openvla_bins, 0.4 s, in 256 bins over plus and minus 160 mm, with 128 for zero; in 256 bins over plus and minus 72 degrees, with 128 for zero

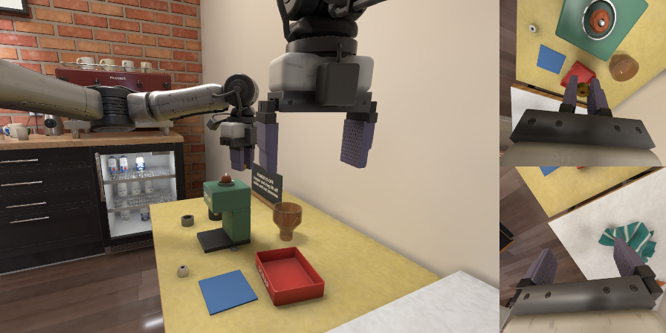R 71 -12 276, -1 97 26, 98 -5 20, 94. L -19 -5 601, 0 97 23, 75 -15 64, 19. Camera 375, 1 -97 -23

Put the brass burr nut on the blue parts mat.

128 128 128 128 128 128 255 138 160 99 128 156 135 1
